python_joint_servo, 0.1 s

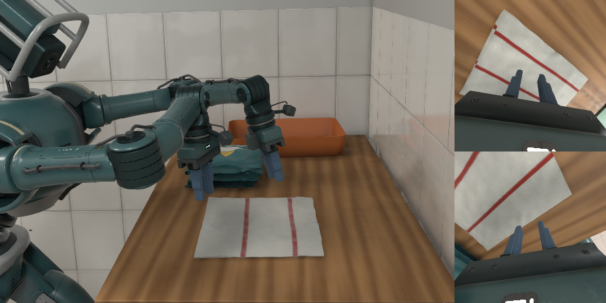R joints 96 18 -83 99 -87 96 -75, 424 -7 106, 8 3 -100, -38 -92 -6, 32. L joints 95 24 -83 77 82 -91 -104, 582 108 108, 24 -1 -97, 38 -92 10, 32. Torso joints 256. Base. Camera 588 -1308 564, -8 96 -27, 100 7 -3
right.servo_j([1.684, 0.310, -1.442, 1.733, -1.514, 1.672, -1.314])
right.gripper.move(0.032)
left.servo_j([1.657, 0.415, -1.451, 1.339, 1.424, -1.585, -1.821])
left.gripper.move(0.032)
torso.move(0.256)
base.move(0.000, 0.000, 0.000)

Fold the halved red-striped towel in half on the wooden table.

right.servo_j([1.678, 0.264, -1.443, 1.679, -1.512, 1.671, -1.417])
left.servo_j([1.657, 0.348, -1.459, 1.237, 1.415, -1.572, -1.955])
